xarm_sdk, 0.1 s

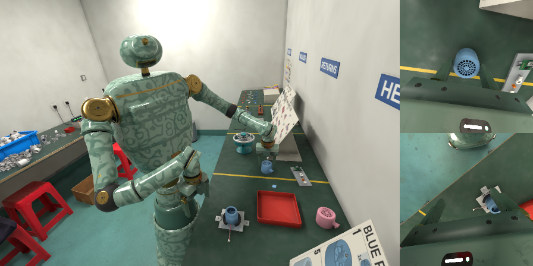R 376 -93 124, -1 0 -100, -9 100 1, 106. L 420 389 46, -1 0 -100, 91 42 0, 60. Base. Camera 805 -407 669, -68 60 -42, 70 70 -13
right.set_servo_cartesian([375.6, -93.4, 124.1, 179.7, -0.5, -175.0])
right.set_gripper_position(819)
left.set_servo_cartesian([419.6, 388.5, 46.4, -179.7, -0.4, 114.7])
left.set_gripper_position(461)
base.move(0.0, 0.0, 0.0)

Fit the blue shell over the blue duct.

right.set_servo_cartesian([342.2, -127.1, 125.4, 180.0, -0.8, -175.0])
right.set_gripper_position(850)
left.set_servo_cartesian([419.6, 388.0, 47.1, -179.8, -0.4, 114.7])
left.set_gripper_position(450)
